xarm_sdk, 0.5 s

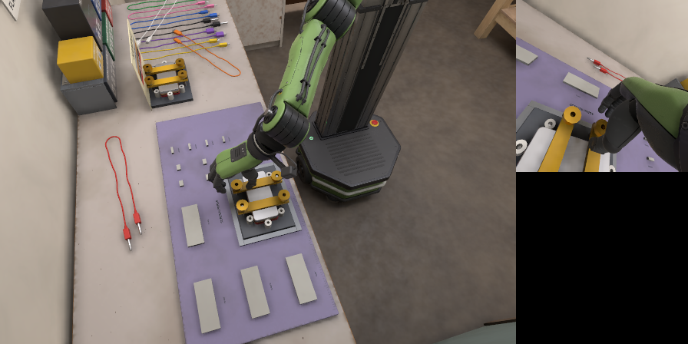R 449 -688 76, 0 -1 -100, -19 -98 1, 46, tips 15 16 124, 21 77 125, 4 77 125, -13 78 122. Base. Camera 795 -738 728, -49 15 -86, 28 96 1
arm.set_servo_cartesian([449.0, -688.2, 76.4, 179.7, -0.2, -11.1])
arm.set_gripper_position(406)
arm.move_thumb(15.0, 15.8, 124.4)
arm.move_index(20.8, 76.7, 125.4)
arm.move_middle(3.9, 76.8, 125.5)
arm.move_ring(-12.6, 77.9, 121.5)
base.move(0.0, 0.0, 0.0)

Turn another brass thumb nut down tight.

arm.set_servo_cartesian([467.2, -668.4, 76.5, 181.0, -1.4, -11.2])
arm.set_gripper_position(411)
arm.move_thumb(15.1, 16.3, 124.4)
arm.move_index(20.6, 76.9, 125.7)
arm.move_middle(4.1, 76.8, 125.1)
arm.move_ring(-12.6, 78.2, 121.6)
